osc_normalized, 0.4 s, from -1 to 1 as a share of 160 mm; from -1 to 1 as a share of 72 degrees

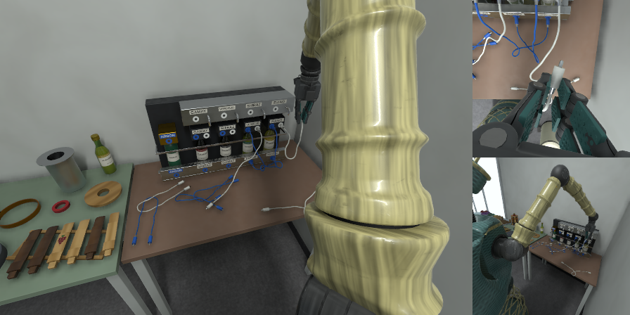R 523 -783 373, 3 -5 -100, -66 -75 1, 13. Base. Head -42 37. Camera 114 -57 763, 59 -54 -60, -67 -74 0

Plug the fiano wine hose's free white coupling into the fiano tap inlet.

[0.523, -0.143, -0.114, -0.003, 0.001, 0.185, 1.00, 0.000, 0.000, 0.000, 0.000, 0.000]
